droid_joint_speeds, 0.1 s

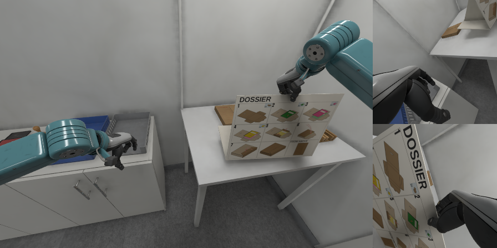R joints 90 48 -60 86 50 -95 1, 585 -390 1181, -2 -52 -85, 96 23 -16, 0, tips 15 41 123, 21 52 125, 3 51 124. L joints 59 61 -58 133 48 -78 53, 434 215 1021, 0 0 -100, -97 23 0, 47, tips 15 -4 124, 15 -89 124, 6 -43 74. Torso joints 355. Base. Camera 138 1 1421, 77 1 -64, 1 -100 0

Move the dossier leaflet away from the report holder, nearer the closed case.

[-0.20, 0.00, -0.06, 0.23, -0.12, 0.05, 0.26, 1.00, 0.000, 0.000, 0.000, 0.000, 0.000, 0.000, 0.000, 0.000, 0.000, 0.00, 0.00, 0.00, 0.01, 0.00, -0.01, 0.00, 0.51, 0.000, 0.000, 0.000, 0.000, 0.000, 0.000, 0.000, 0.000, 0.000, 0.000, 0.000, 0.000, 0.00]
